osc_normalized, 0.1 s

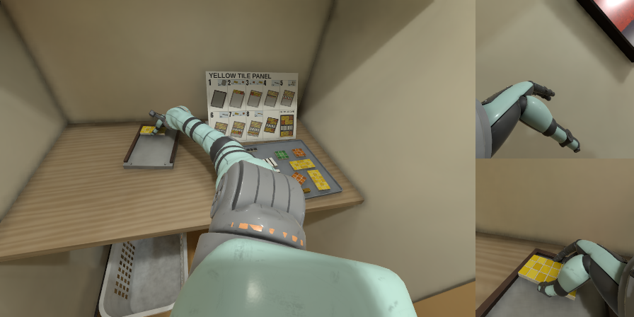R 516 -725 881, 64 20 -74, 30 -95 0, 29, tips 13 11 104, 13 68 105, 5 38 53. L 348 285 990, 79 -60 17, -55 -80 -25, 81, tips 13 10 103, 18 -89 104, 3 -89 105. Base. Head -78 41. Camera 61 -85 1401, 9 -74 -67, -97 -21 10

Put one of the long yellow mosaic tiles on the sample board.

[0.004, 0.001, -0.020, 0.000, 0.000, 0.000, 0.66, 0.000, 0.000, 0.000, 0.000, 0.000, 0.000, 0.000, 0.000, 0.000, 0.000, 0.000, 0.000, 0.000, 0.000, 0.000, -1.00, 0.000, 0.000, 0.000, 0.000, 0.000, 0.000, 0.000, 0.000, 0.000, 0.000, 0.000, 0.000, 0.000, 0.000]
